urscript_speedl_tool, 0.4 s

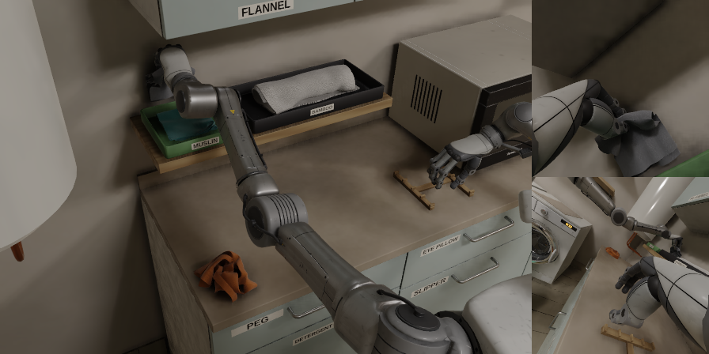R 468 882 1128, -35 93 -10, -89 -37 -27, 42, tips 14 22 134, 25 80 136, 6 80 135, -12 80 132. L -252 621 1290, -38 54 75, 24 84 -48, 0, tips 17 -40 135, 25 -56 136, 6 -56 136, -11 -53 132. Base. Camera 996, 0 61 80, 100 1 0

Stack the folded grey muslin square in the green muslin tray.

speedl(in_tool([0.000, 0.000, 0.000, 0.00, 0.00, 0.00]), a=5) # right
rq_move(151) # right
set_thumb([0.000, 0.000, 0.000]) # right
set_index([0.000, 0.000, 0.000]) # right
set_middle([0.000, 0.000, 0.000]) # right
set_ring([0.000, 0.000, 0.000]) # right
speedl(in_tool([-0.002, 0.046, 0.025, -0.08, 0.00, -0.01]), a=5) # left
rq_move(255) # left
set_thumb([0.000, 0.000, 0.000]) # left
set_index([0.000, 0.000, 0.000]) # left
set_middle([0.000, 0.000, 0.000]) # left
set_ring([0.000, 0.000, 0.000]) # left
set_base([0.000, 0.000, 0.000])
